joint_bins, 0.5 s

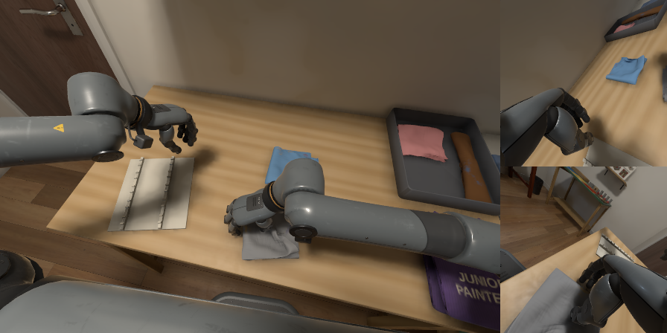R joints 39 47 -72 134 56 -59 -10, 320 38 25, 2 -4 -100, -13 99 -4, 46, tips 16 15 124, 26 78 125, 6 78 125, -15 78 121. L joints 41 105 -59 143 59 -34 40, 465 226 146, 1 0 -100, -86 50 -1, 18, tips 17 -30 123, 25 -63 124, 6 -64 124, -14 -64 121. Torso joints 595. Base. Head 8 55. Camera 122 10 579, 57 8 -82, 14 -99 0

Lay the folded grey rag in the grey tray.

127 127 127 127 127 129 127 123 128 128 128 128 128 128 128 128 128 128 128 128 128 128 128 128 128 128 128 47 128 128 128 128 128 128 128 128 128 128 128 128 128 128 128 128 128 128
